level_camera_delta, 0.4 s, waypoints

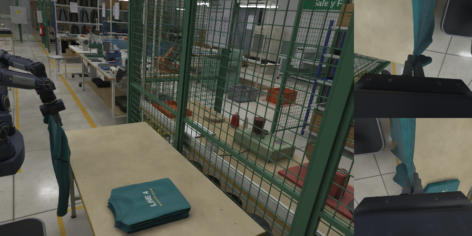R -570 574 1308, 24 96 13, 84 -27 47, 3. L -764 575 1656, 24 96 13, -84 27 -47, 3. Base. Camera 904, 3 35 94, 100 -8 0

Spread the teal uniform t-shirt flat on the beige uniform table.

R501501501500500500499 L500501501500500500499 B500499500
